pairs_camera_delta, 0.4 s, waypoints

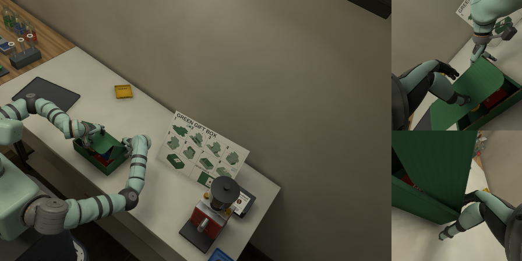R -356 103 1649, -19 61 77, -60 -69 40, 75, tips 13 -5 105, 18 83 105, 4 83 105. L -462 34 1486, -12 54 83, -59 64 -50, 52, tips 12 -7 104, 17 -72 106, 4 -72 105. Base. Camera 2316, 19 -61 -77

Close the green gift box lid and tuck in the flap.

R: position x=+0 y=+0 z=+0 rotation rx=+0.0 ry=+0.0 rz=-0.1 grip=+1 index index_x=+1 index_y=+0 index_z=+0 middle middle_x=+0 middle_y=+0 middle_z=+0 | L: position x=-10 y=+14 z=+22 rotation rx=+14.6 ry=+10.6 rz=-4.2 grip=+1 thumb thumb_x=+1 thumb_y=+1 thumb_z=+0 index index_x=+0 index_y=+0 index_z=+0 | base forward=+0 left=+0 turn_left=+0.0
